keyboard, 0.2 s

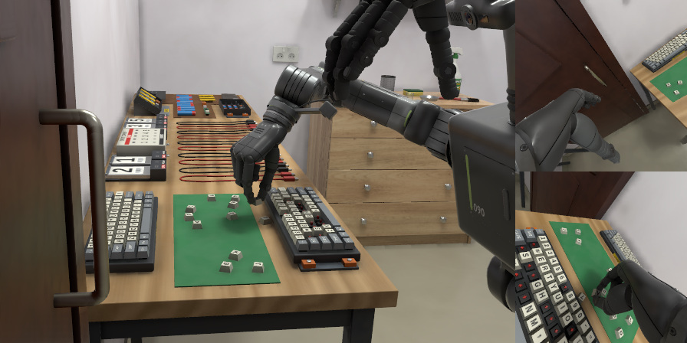R 11 334 959, -1 100 0, -76 0 -64, 2, tips 15 35 124, 16 60 126, 7 44 68, -10 41 60, -21 41 55. L 133 66 524, 0 100 0, 99 0 16, 96, tips 15 12 123, 21 -106 124, 4 -106 125, -13 -107 122, -28 -104 102. Base. Camera 387, 1 29 96, 100 -4 0

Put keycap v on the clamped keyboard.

R> d40 r2 s21 e15 x2
